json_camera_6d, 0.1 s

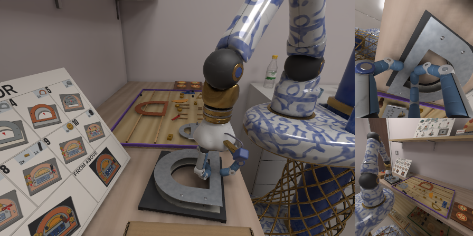R 79 136 452, -3 91 41, -99 -9 13, 15, tips 0 -31 132, 7 5 134, -5 5 134. Base. Camera 348, 1 -91 -42
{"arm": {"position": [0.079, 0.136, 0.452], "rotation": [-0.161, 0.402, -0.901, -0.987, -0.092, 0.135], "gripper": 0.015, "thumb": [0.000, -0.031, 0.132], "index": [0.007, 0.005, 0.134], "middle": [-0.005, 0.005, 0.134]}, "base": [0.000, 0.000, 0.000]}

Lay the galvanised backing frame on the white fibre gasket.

{"arm": {"position": [0.079, 0.140, 0.454], "rotation": [-0.162, 0.401, -0.902, -0.986, -0.095, 0.135], "gripper": 0.000, "thumb": [0.000, -0.029, 0.133], "index": [0.002, 0.002, 0.129], "middle": [-0.001, 0.001, 0.129]}, "base": [0.000, 0.000, 0.000]}
